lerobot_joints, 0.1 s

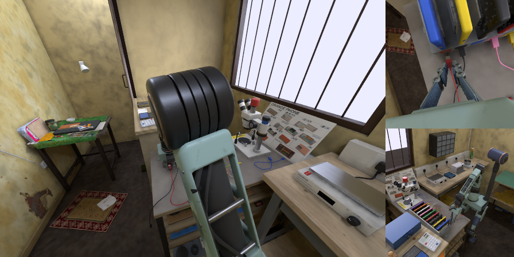R joints -30 19 -25 113 10 33 0, 539 63 869, 30 -1 -95, 0 -100 1, 15. Torso joints 228. Base. Camera 7 107 1391, 83 -27 -48, -31 -95 0
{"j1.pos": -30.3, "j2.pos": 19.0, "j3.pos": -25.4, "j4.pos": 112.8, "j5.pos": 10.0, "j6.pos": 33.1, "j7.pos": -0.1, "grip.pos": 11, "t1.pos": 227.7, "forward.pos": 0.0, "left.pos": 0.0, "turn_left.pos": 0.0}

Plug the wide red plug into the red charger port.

{"j1.pos": -30.3, "j2.pos": 19.1, "j3.pos": -25.3, "j4.pos": 113.0, "j5.pos": 10.0, "j6.pos": 32.3, "j7.pos": -0.4, "grip.pos": 5, "t1.pos": 227.7, "forward.pos": 0.0, "left.pos": 0.0, "turn_left.pos": 0.0}
